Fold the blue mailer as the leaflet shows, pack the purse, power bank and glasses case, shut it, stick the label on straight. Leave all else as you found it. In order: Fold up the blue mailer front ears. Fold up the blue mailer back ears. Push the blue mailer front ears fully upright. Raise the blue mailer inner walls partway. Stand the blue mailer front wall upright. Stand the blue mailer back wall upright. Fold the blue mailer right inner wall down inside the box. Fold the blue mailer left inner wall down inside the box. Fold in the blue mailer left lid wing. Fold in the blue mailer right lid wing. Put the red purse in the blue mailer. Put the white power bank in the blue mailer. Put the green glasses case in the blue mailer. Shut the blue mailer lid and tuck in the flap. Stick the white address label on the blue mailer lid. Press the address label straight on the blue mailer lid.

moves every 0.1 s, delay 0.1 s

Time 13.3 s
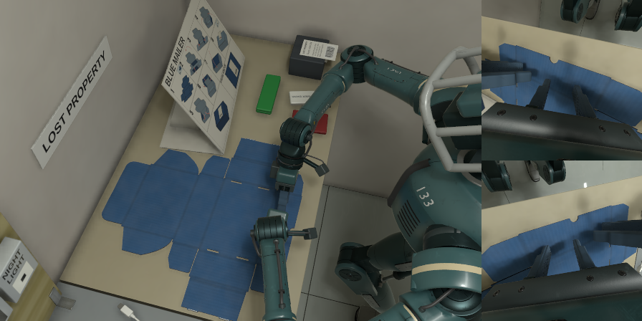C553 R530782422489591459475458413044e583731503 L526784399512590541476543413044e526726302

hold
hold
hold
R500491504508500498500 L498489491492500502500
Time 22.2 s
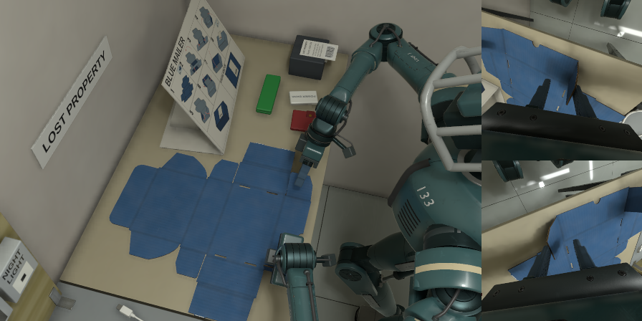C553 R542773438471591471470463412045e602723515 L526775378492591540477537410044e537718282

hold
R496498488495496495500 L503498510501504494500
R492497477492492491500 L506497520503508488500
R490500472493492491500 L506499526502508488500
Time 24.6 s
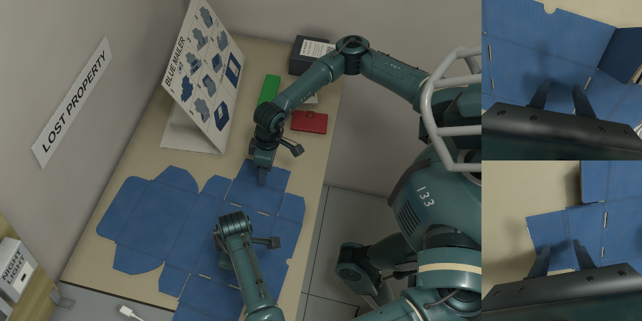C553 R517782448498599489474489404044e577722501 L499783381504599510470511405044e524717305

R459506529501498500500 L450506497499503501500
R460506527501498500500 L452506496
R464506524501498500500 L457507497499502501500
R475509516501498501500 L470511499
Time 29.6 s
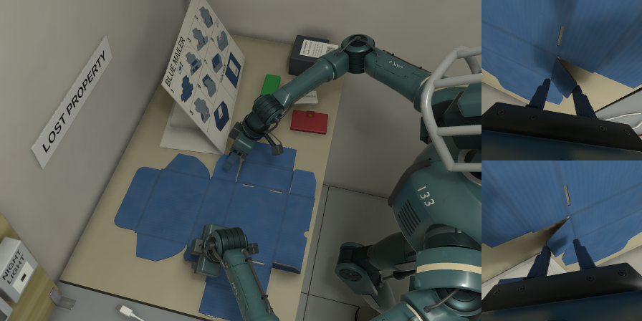C553 R495778457455589490469474408045e582724504 L478780385465589530482526405044e526720300

R497488486486493488500 L504488514506507483500
R498487485488491489500 L505489515505509484500
R498490487491492491500 L505495514500508488500
R498495491494494493500 L504502511495506493500
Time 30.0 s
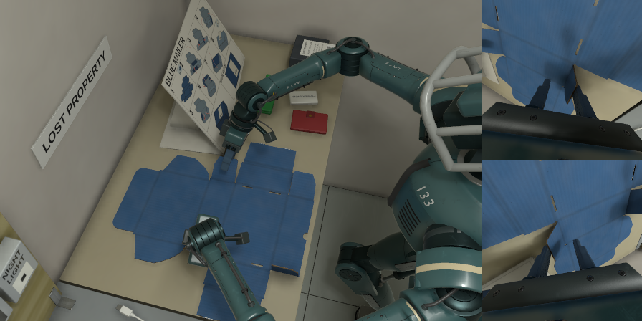C553 R494774451470591472472464411045e577723501 L479776390487591538481536409044e524719305

R498497492496494494500 L504505510492505495500
R498498492496495494500 L503507510490505495500e492493529
R498499489496495493500 L503513511487504495500
R497500488496496493500 L503518511485502496500
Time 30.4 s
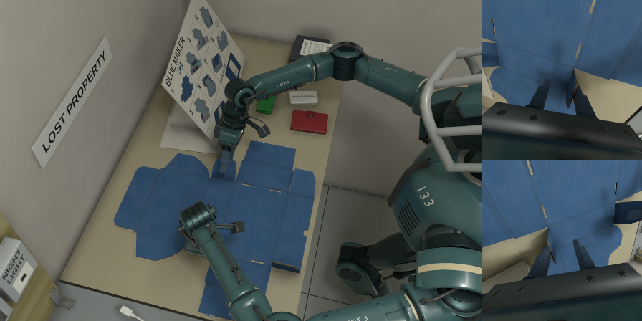C553 R493772447483591462476459412045e572723497 L481778395500596527476526407044e521718315

R497501491 L502514507490501497500
R499501497
R501501500500500500500
L500500500
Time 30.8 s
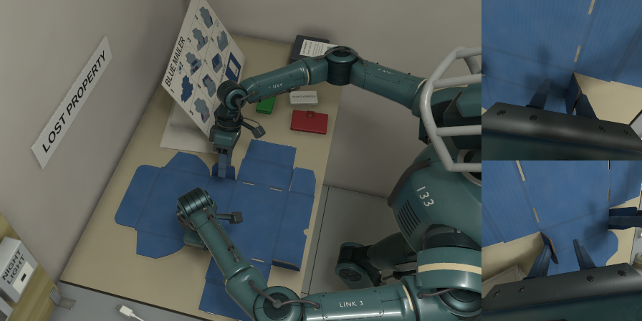C553 R492773444489591459477458412044e569723492 L481782398504599515475516404044e519718327

R500500500
hold
R498503494 L499501501
R495507486 L499503504
R493513481500501500500 L499503504500501500500
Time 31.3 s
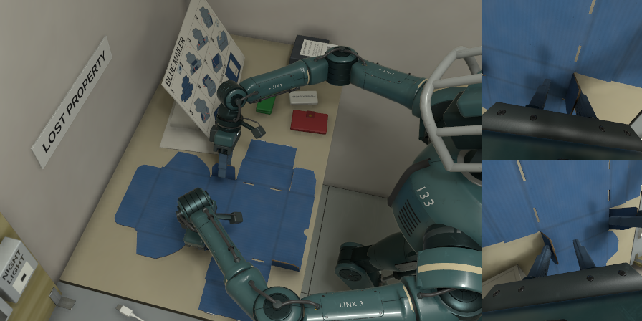C553 R492773444489591459477458412044e568723492 L481782398504599516475516405044e519718327

R494517483 L499502503
R497519487500500500500 L499498500502500499500
R498519493 L500493499506500499500
R499515497 L500486498510500498500
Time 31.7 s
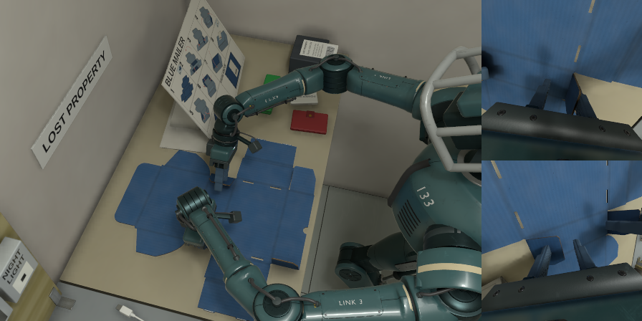C553 R490779436489591459476458413044e565726487 L481783399505599516474517405044e519719328

R500510499 L500479498513500496500
R500506500 L501482505514500496500
L504490516513500497500
L506503523509500498500
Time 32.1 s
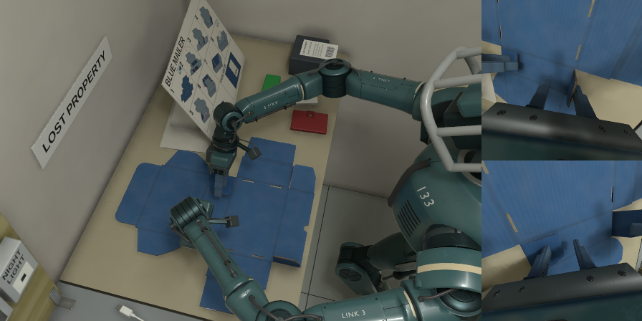C553 R490783436489591459477458412044e565728486 L481776399509594533476534409044e520720320

L506512524
L504519519501500499500
L503521513e500507512
L501518507
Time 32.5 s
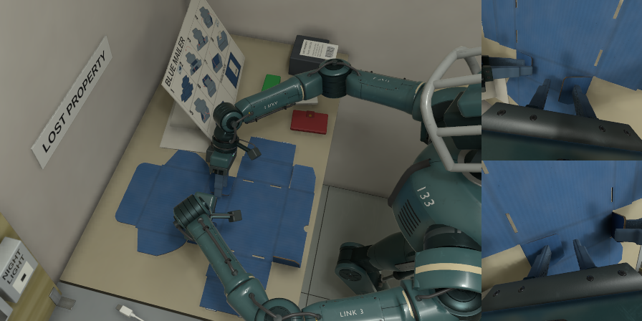C553 R490783436489591459477458412044e565728486 L484779408511591541477542412044e520724324

L500512503
L499508501
hold
R501497504504500499500 L499496496496500501500
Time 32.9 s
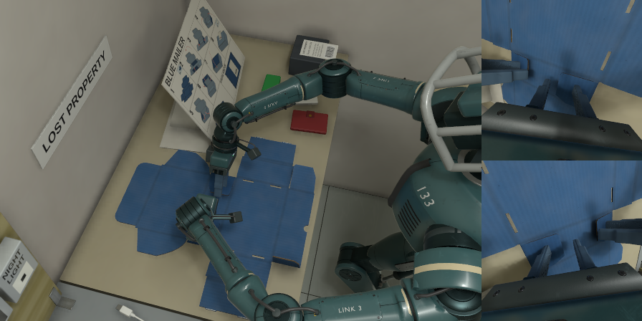C553 R489783436489591459476458412044e565728486 L484785410511591541477542412044e520726327

R503488510510500497500 L498485491490500503500
R507482518514500496500 L497481481486500504500
R513484526514500496500 L497485470486500504500
R523491525509500498500 L505492464490500502500
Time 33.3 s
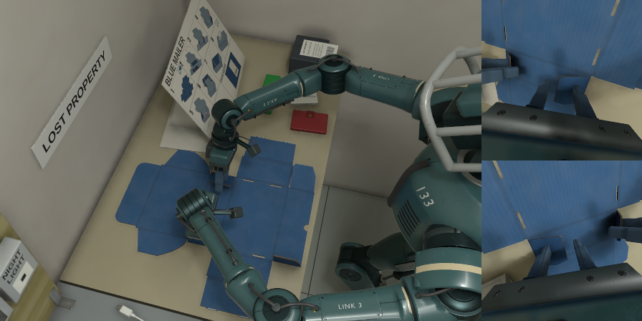C553 R491779439492595471475470408044e564723486 L483780406508595530475531408044e520721327

R534496517502500500500 L519495467e504491465
R542499508496500500500 L532497473500500500500e507493459
R546500503493500501500 L539498479503500499500
R547502501491500501500 L542499481504500499500
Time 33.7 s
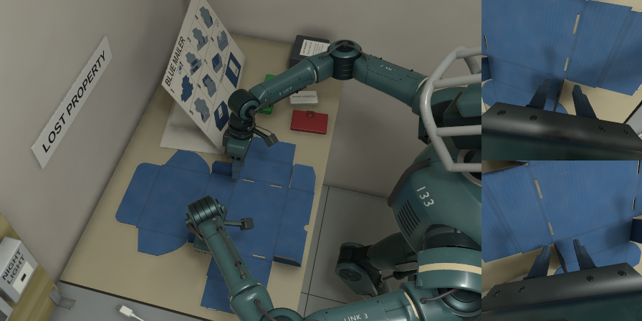C553 R504777447493597476475475406044e573721497 L490778393506597522475522406044e521716314

R548503500491500502500 L543499483505500498500
R547503499491500502500 L544499484505500498500
R546503499491500501500 L543498484505500498500
R535503499493500501500 L532499488504501498500
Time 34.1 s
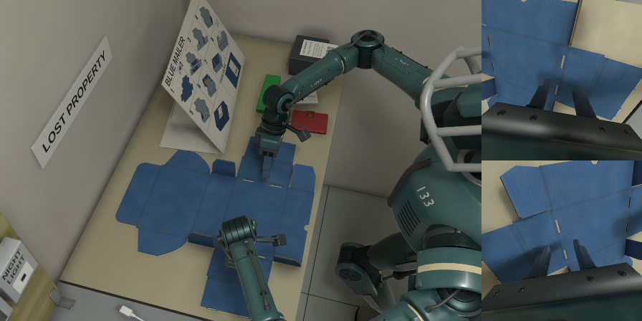C553 R524778447490593465476463410044e591724510 L508777385507596528476529408044e527717298

R517501499 L515500495
hold
hold
R500501502 L502500500499500500500
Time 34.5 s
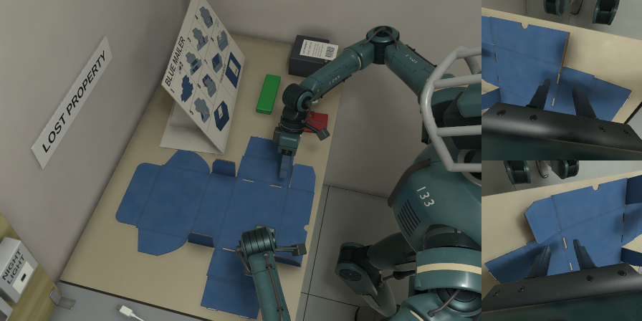C553 R533778447488591459476458413044e600724514 L516777382509594532475533409044e530718292

R505505509500499499500 L512502502498499501500
R512509515 L523506503496499501500e497498505
R528507507500499500500 L533508502494499501500e496498506
R538501493 L535509500494499502500e496499507
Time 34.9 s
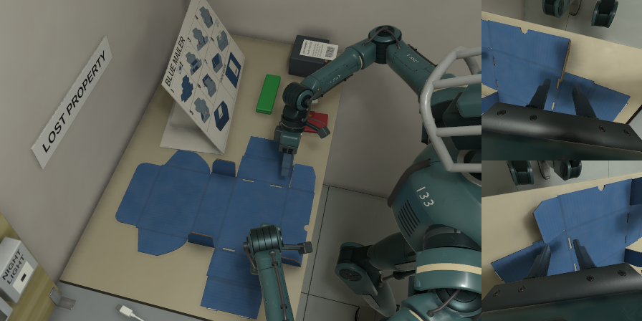C553 R535780450490591459476458412044e603724515 L521778383508595529476530408044e529718293

R526493483 L525509505493500502500
R506486479 L512509511493500501500
R495485479e482497496 L504507513494500501500
R494486479e480496495 L503504511495500501500
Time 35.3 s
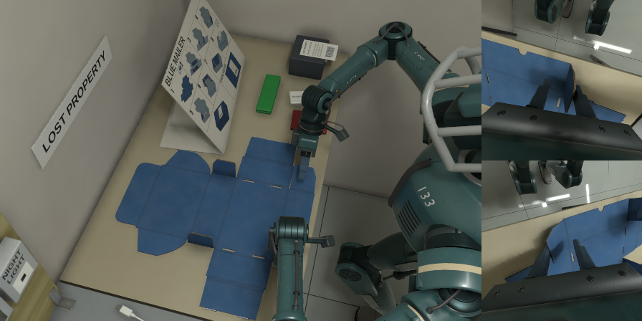C553 R545778445489591459477458412044e608723516 L532781385505598520476520405044e526718300

R495488479 L502501507
R495492479 L500500504
R494500477 L500501501
R493508475 L501502501
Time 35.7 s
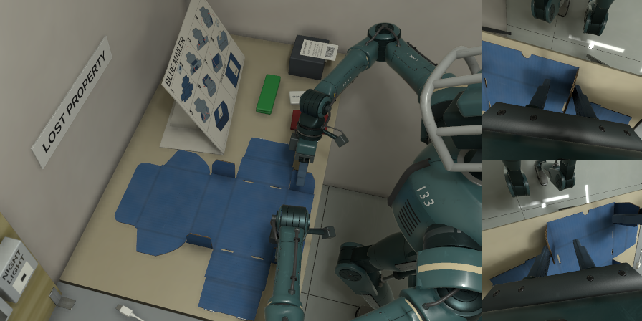C553 R543773436490591459477458412044e599722514 L532782388504599515476515404044e524718305

R494515478
R496518483
R498519489
R499518495 L500498500501500500500
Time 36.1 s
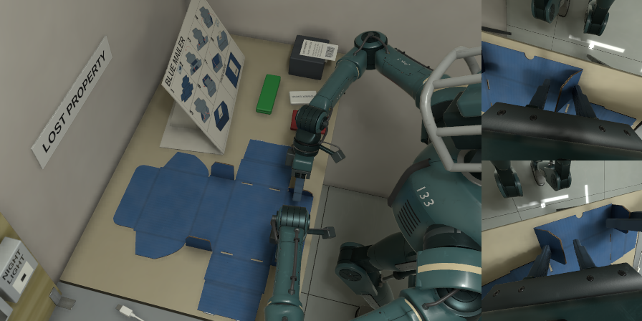C553 R540778427490591459477458412044e591726509 L533783388504599515476516404044e524718306

R499514498 L499491499508500498500
R500510499 L499483499515500496500
R500506499 L500480501517500496500
L502483506515500496500
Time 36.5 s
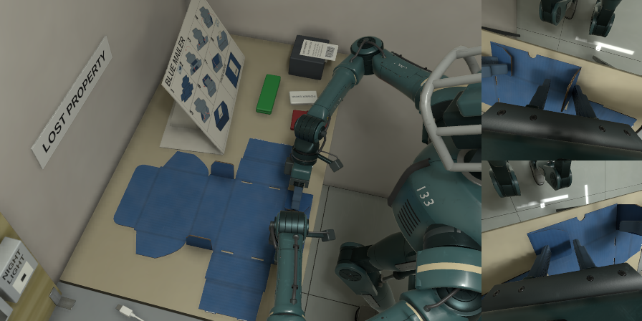C553 R540784426489591459477458412044e590729508 L532779388507596526476527407044e526719299

L503492514510500497500
L505502520505500499500
L505510521502500500500
L504515517
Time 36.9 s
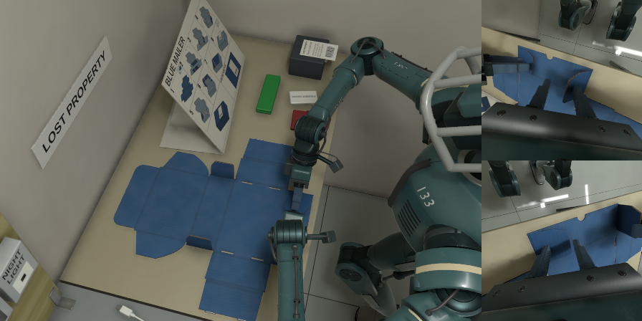C553 R540784426489591459477458412044e590729508 L534775393510591540478542412044e528721296

L502518512
L502518509e497507509
L501515505e498504506
L500510502
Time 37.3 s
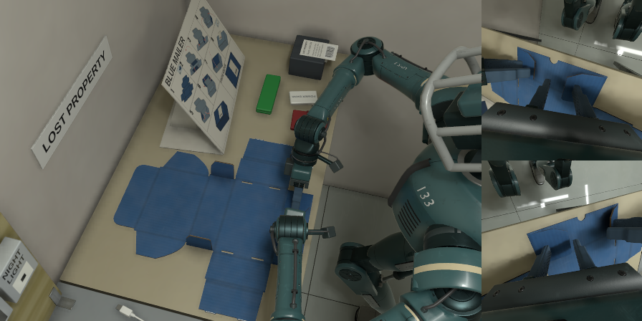C553 R540784426489591459477458412044e590729508 L535782399510591541478542412044e526724302

L500506501
R501501501501500500500 L499501499499500500500
R501491505507500498500 L498492493492500501500
R501480511514500496500 L494483484486500503500
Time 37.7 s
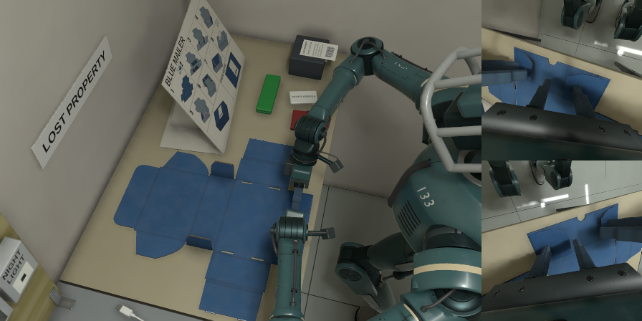C553 R540784426489591459477458412044e590729508 L535784399510591541478542412044e526725303

R499481525517500496500e488477498 L487483473484500505500
R496492538516500496500 L478493466484500504500
R485503543512500497500 L467503470487500503500
R475509540509499498500 L460509477491501502500
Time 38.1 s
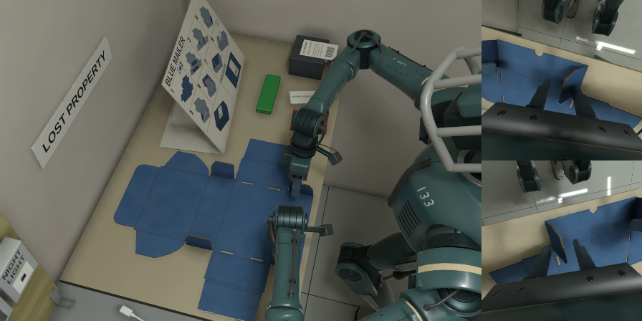C553 R539778435495598480475480405044e586722507 L530779389505598520476521405044e524717303

R478511543506498498500 L460511472495502501500
R487509549503497499500 L464509463497502500500
R493508553501497499500 L467508457498503501500e513497473
R494507553501497499500 L469507457498503501500e513495475
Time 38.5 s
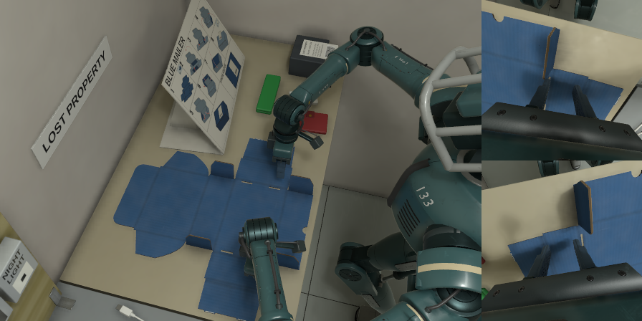C553 R532781452498599489477489403044e589721509 L515783379504599511474512404044e527717298

R493507551 L470507458499503500500
R494508548502498500500 L472508461499502500500
R496511532501498500500 L480511474
R497514516 L490514487499501500500
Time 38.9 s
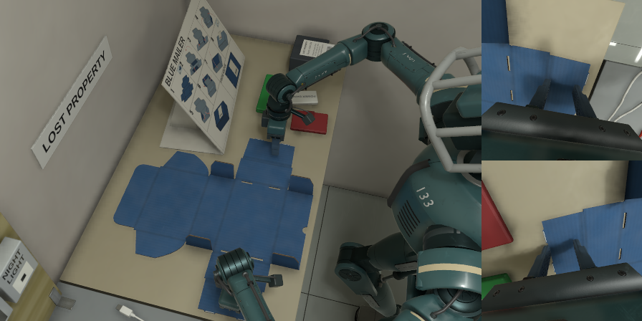C553 R529785476499600490481490402044e597721513 L501786359504600509470510405044e532716288

R498510505 L497510496
R500504501501500500500
L499503500
hold
